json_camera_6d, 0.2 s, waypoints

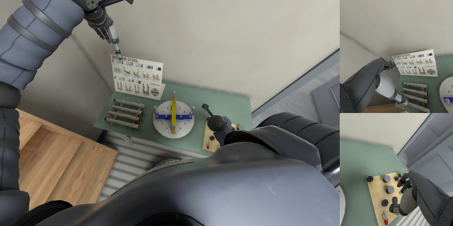R 286 79 687, 0 44 90, 90 -39 19, 18, tips 17 23 107, 17 70 108, 6 43 74, -10 40 66, -21 39 59. L -211 -263 457, 0 47 88, 34 83 -44, 96, tips 15 12 123, 21 -106 124, 4 -106 125, -13 -107 122, -28 -104 102. Base. Head -20 62. Camera 819, 0 -47 -88
{"right": {"position": [0.286, 0.079, 0.687], "rotation": [-0.436, -0.807, 0.399, 0.900, -0.390, 0.194], "gripper": 0.018, "thumb": [0.017, 0.023, 0.107], "index": [0.017, 0.070, 0.108], "middle": [0.006, 0.043, 0.074], "ring": [-0.010, 0.040, 0.066], "little": [-0.021, 0.039, 0.059]}, "left": {"position": [-0.211, -0.263, 0.457], "rotation": [0.940, -0.301, 0.160, 0.341, 0.830, -0.442], "gripper": 0.096, "thumb": [0.015, 0.012, 0.123], "index": [0.021, -0.106, 0.124], "middle": [0.004, -0.106, 0.125], "ring": [-0.013, -0.107, 0.122], "little": [-0.028, -0.104, 0.102]}, "base": [0.000, 0.000, 0.000], "head": [-0.348, 1.082]}

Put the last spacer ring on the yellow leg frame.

{"right": {"position": [0.325, 0.104, 0.701], "rotation": [-0.282, -0.856, 0.433, 0.959, -0.254, 0.124], "gripper": 0.018, "thumb": [0.017, 0.023, 0.107], "index": [0.017, 0.070, 0.108], "middle": [0.006, 0.043, 0.074], "ring": [-0.010, 0.040, 0.065], "little": [-0.021, 0.039, 0.059]}, "left": {"position": [-0.211, -0.264, 0.457], "rotation": [0.940, -0.301, 0.161, 0.341, 0.830, -0.442], "gripper": 0.096, "thumb": [0.015, 0.012, 0.123], "index": [0.021, -0.106, 0.124], "middle": [0.004, -0.106, 0.125], "ring": [-0.013, -0.107, 0.122], "little": [-0.028, -0.104, 0.102]}, "base": [0.000, 0.000, 0.000], "head": [-0.345, 1.081]}
